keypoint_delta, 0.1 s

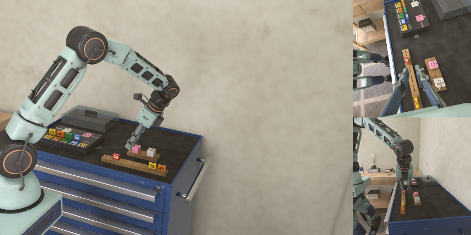R -116 645 1254, -43 89 15, 31 0 95, 23. Base. Camera 1700, 3 39 92, 100 -9 0

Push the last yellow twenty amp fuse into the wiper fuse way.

R552503475500500499500500499
